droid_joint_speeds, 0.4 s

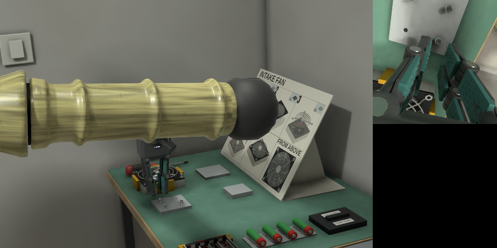R joints 83 21 81 103 -98 -80 9, 662 87 47, 0 0 -100, -96 28 0, 20. Torso joints 677. Base. Camera -109 -1119 631, 57 78 -28, 80 -60 -6

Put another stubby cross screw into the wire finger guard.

[-0.01, 0.00, 0.00, -0.01, -0.01, 0.00, -0.01, 0.82, 0.001, 0.000, 0.000, 0.000]
